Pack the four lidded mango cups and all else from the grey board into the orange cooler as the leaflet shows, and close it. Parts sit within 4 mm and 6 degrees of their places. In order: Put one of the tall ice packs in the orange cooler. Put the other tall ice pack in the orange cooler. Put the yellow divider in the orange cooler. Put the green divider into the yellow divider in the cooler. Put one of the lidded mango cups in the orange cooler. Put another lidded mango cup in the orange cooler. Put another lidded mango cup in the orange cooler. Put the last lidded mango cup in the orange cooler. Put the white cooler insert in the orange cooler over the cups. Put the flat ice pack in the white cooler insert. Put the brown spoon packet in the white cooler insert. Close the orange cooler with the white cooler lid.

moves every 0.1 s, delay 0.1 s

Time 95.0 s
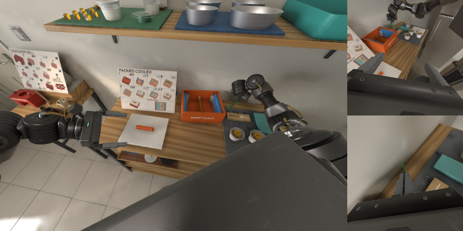C552 R618640403551570549570500429001e620597314 L455594306587543524520513403110e363594246

R477490507500474501500e529468490
R477490506500474501500e525469490
R476490505500474501500
R475489505500474501500
R476490504500474500500
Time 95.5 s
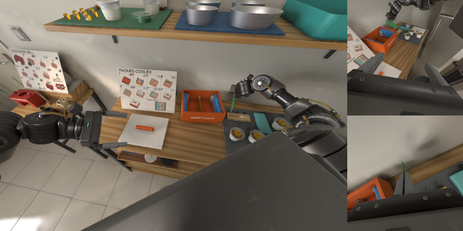C552 R606635406523571567595499468001e632583309 L454594306587543524520513403110e363594246

R476490504500474500500
R475490504500474501500
R474490503500474501500
R473491502500474501500
R473492501500474501500
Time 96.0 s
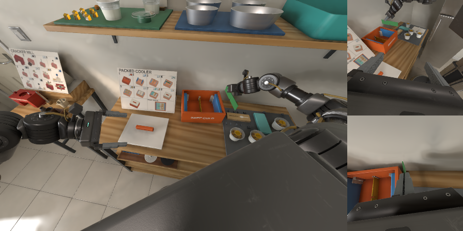C552 R592630408490571570599499516001e635576308 L454594306587543524520513403110e363594246

R474492501500475501500
R473492500500475500500
R471493499500474500500
R470494498500474501500
R470495497500474501500
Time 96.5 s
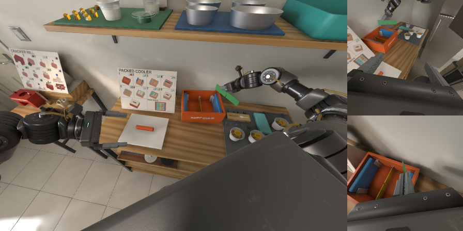C552 R577626407458571557580499559001e632576313 L455594306587543524520513403110e363594246

R469496495500475500500
R467497494500475500500
R465498493499474500500
R463499491499474500500
R460501489500475500500
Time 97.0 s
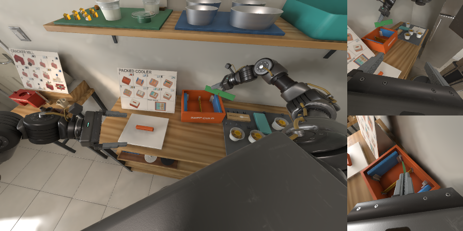C552 R559625404436571531544500590001e620579326 L454594306587543524520513403110e363594246

R459505487500477500500e474495526
R459507486500479499500e476492522
R465510487500484499500e481494517
R473514489500489500500e485500511
R484515492500494501500
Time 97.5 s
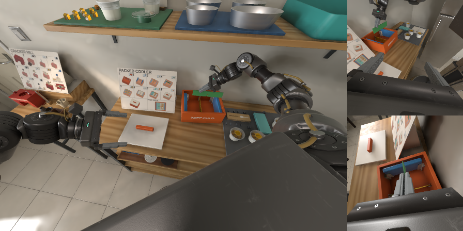C552 R539628398430571506509500600001e609576336 L455594306587543524520513403110e363594246

R492513496500497500500
R498511498
R500506500
hold
hold
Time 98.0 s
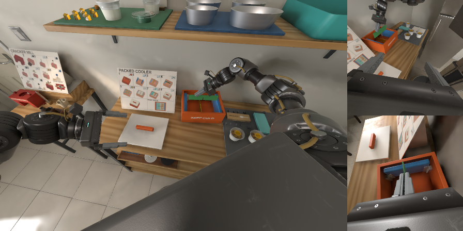C552 R536634396430571503504500600001e607579337 L454594306587543524520513403110e363594246

hold
R500500500
R500502501
R499505502
R499508501
R500510500
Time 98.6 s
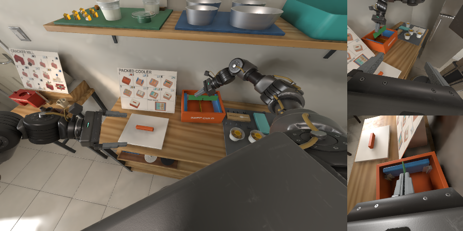C552 R536635397430571503504500600001e606579337 L454594306587543524520513403110e363594246

R501513500
R500515500
R500519500
R500521500
R500523500
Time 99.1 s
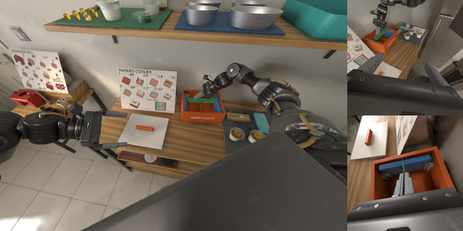C552 R536644397430571503504500600001e603583337 L454594306587543524520513403110e363594246

R500524500
R500524500
R500522499
R500519499
R499516500
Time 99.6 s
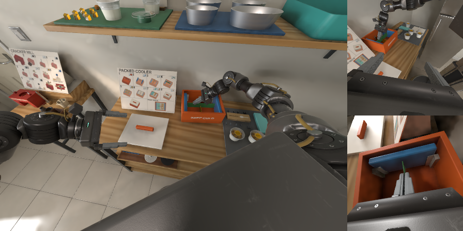C552 R536656397430571503504500600001e600588337 L455594306587543524520513403110e363594246

R500512500
R501510500500500500513
R500506500
hold
hold
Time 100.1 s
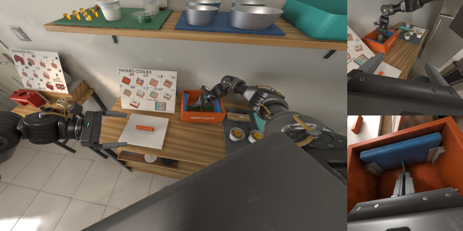C552 R536661397429571503504500600014e597589338 L455594306587543524520513403110e363594246

hold
hold
R506488500
R511476499
R514465499
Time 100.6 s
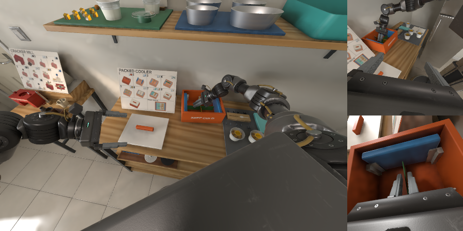C552 R538657397430571503505500600014e601587337 L455594306587543524520513403110e363594246

R513459499500501500500
R514454502501505503500
R515458504502510506540
R520470506504517510540
R525482508505521512540
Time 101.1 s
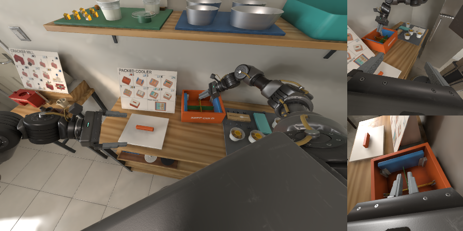C552 R546636398426565516519497598025e617580328 L455594306587543524520513403110e363594246

R529488507506523513540e538506456
R529490506507524513540
R530491504507525512540
R529490502507525511539
R530492499506526510500
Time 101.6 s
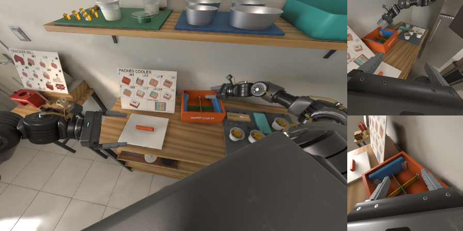C552 R561630401430546555560495580097e634580307 L454594306587543524520513403110e363594246

R530493496506526509500
R531495492507527508500
R531497488507527506500
R532499483505528505500
R533500481504528503500e504524464
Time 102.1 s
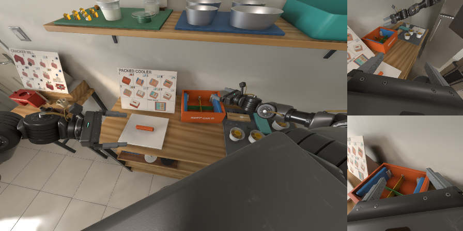C552 R577627396459531586590499543108e641579292 L454594306587543524520513403110e363594246

R537502479503528502500e499531462
R541505478501528503500
R544507479499529503500
R546509480498528503500
R547511479496528504500 L500500500
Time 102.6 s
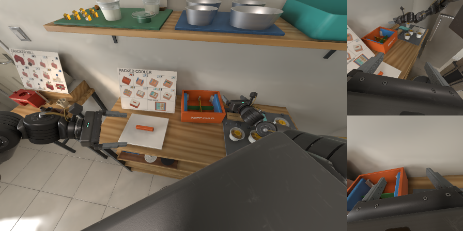C552 R597629385504529596600503495108e639594274 L454594306587543524520513403110e363594247

R550513479495528505500
R551514480494528505500
R552514480493527505500
R553515480493527506500
R554516480492527506500
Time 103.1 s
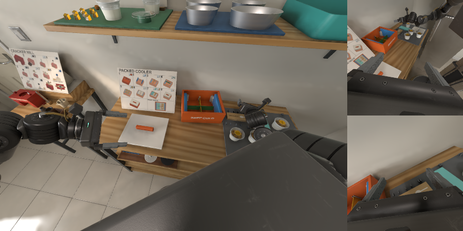C552 R624635375544541580585510448108e634604266 L455594306587543524520513403110e363594246

R554516480491527507500
R554516481491526507500
R554516480492526507500
R552515480492526507500
R549515480491526507500
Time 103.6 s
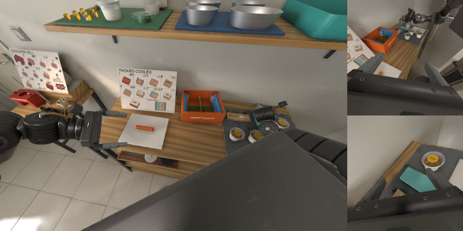C552 R652643365568558546551509414108e627613265 L455594306587543524520513403110e363594247

R547515481491524507500
R541513483493521506500
R532510486494517505500
R523505490496512503500
R513503494497508502500
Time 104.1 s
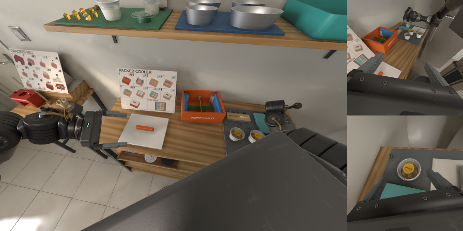C552 R671648357571569514518501402108e622617274 L455594306587543524520513403110e363594246

R507502496
R504501498499502500500
R502501499500501500500
R500500500
hold
